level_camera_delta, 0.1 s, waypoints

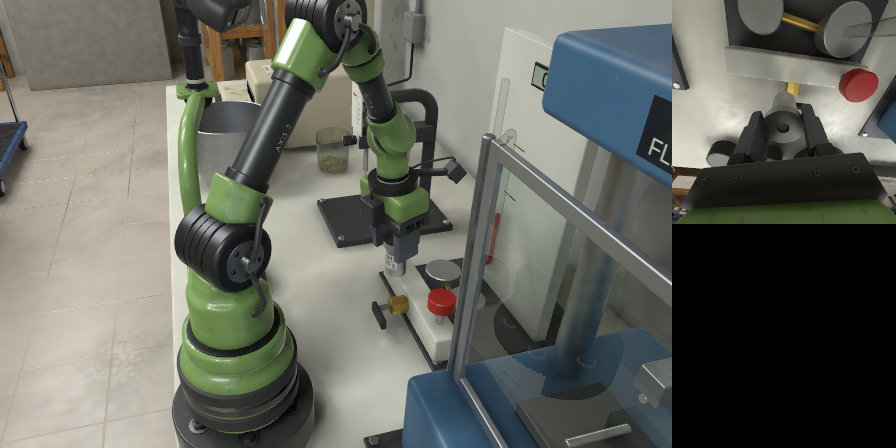R 87 465 677, 9 100 5, 54 -1 -84, 41. Camera 605, 0 54 84, 100 0 0

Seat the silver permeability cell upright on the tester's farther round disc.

R560500560501515500490
